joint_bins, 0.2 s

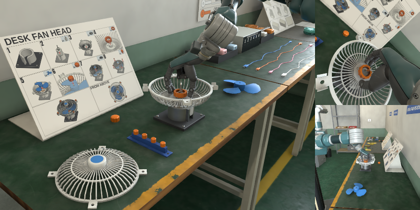R joints 103 38 -115 129 52 -83 113, 466 -73 97, 0 0 -100, 96 -27 0, 50, tips 15 14 124, 23 79 126, 6 79 125, -10 40 61, -21 39 56. Torso joints 627. Base. Camera 252 803 478, 28 -86 -43, -95 -32 2

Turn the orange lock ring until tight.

136 154 117 131 118 191 46 134 128 128 128 128 128 128 128 128 128 128 128 129 128 128 129 128 128 128 128
